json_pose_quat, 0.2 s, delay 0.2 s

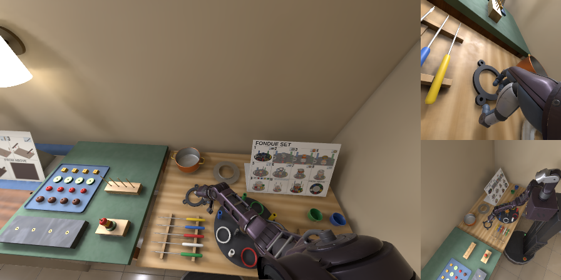R 438 -83 33, -4 -4 -100, 77 64 -6, 29, tips 13 10 91, 13 68 92, 5 37 63, -8 34 56, -18 33 50. Base. Head -17 47. Camera 126 -26 824, 65 -20 -73, -29 -96 0
{"arm": {"position": [0.438, -0.083, 0.033], "rotation": [0.011, -0.424, -0.905, 0.028], "gripper": 0.029, "thumb": [0.013, 0.010, 0.091], "index": [0.013, 0.068, 0.092], "middle": [0.005, 0.037, 0.063], "ring": [-0.008, 0.034, 0.056], "little": [-0.018, 0.033, 0.050]}, "base": [0.000, 0.000, 0.000], "head": [-0.299, 0.821]}

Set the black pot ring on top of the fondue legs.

{"arm": {"position": [0.437, -0.083, -0.002], "rotation": [0.011, -0.424, -0.905, 0.030], "thumb": [0.013, 0.011, 0.091], "index": [0.013, 0.067, 0.092]}}
